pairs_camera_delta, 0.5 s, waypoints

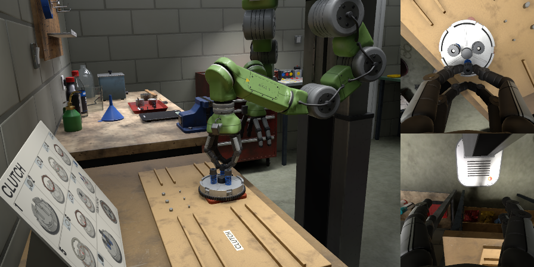R 211 20 1335, 4 96 26, 38 23 -90, 126, tips 18 -74 147, 18 74 147, -18 74 147, -18 -74 147. L 72 85 990, 5 96 26, -93 -5 36, 12, tips 19 15 145, 18 -13 146, -18 -3 143, -18 7 143. Base. Camera 430, -4 -96 -26

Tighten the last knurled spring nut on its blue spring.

R: position x=+0 y=+0 z=+0 | L: position x=+3 y=+0 z=-2 rotation rx=+0.4 ry=+11.9 rz=+3.3 grip=-12 thumb thumb_x=+0 thumb_y=-26 thumb_z=-15 index index_x=+0 index_y=+39 index_z=-26 middle middle_x=+0 middle_y=+31 middle_z=-23 ring ring_x=+0 ring_y=-32 ring_z=-22 | base forward=+0 left=+0 turn_left=+0.0
